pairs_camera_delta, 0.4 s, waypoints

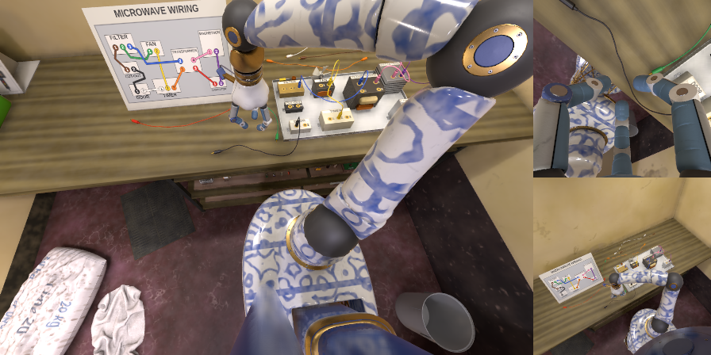R -38 -157 581, 0 41 91, 92 -35 16, 30, tips 0 -23 146, 20 12 146, -20 11 146. Base. Head -7 66. Camera 1455, 0 -41 -91

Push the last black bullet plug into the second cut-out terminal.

position x=-23 y=+9 z=+12 rotation rx=+0.0 ry=-9.6 rz=-22.4 grip=+1 thumb thumb_x=+0 thumb_y=+0 thumb_z=+0 index index_x=+0 index_y=+0 index_z=+0 middle middle_x=-1 middle_y=+1 middle_z=+0 | base forward=+0 left=+0 turn_left=+0.0
